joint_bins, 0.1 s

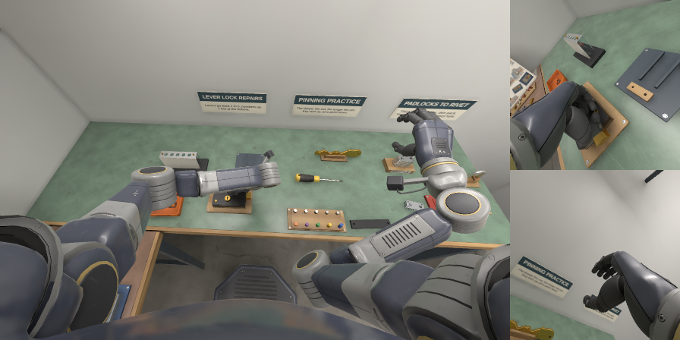R joints -38 17 90 123 50 -66 -53, 479 -358 354, 77 -4 -64, 64 -3 77, 50, tips 15 14 124, 21 79 126, 4 79 125, -12 80 122, -28 82 109. L joints 7 48 -93 68 28 -102 142, 446 84 33, 0 0 -100, -30 -95 0, 0, tips 18 -36 105, 19 -56 107, 7 -44 73, -10 -40 65, -21 -39 59. Torso joints 773. Base. Head 3 58. Camera 103 4 740, 53 3 -85, 5 -100 0

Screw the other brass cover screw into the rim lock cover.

127 128 128 128 128 128 128 134 128 128 128 128 128 128 128 128 128 128 128 128 128 128 128 142 130 110 145 117 141 107 0 128 128 128 128 129 128 128 128 128 128 128 128 128 128 127 128 128 128 128 128 128
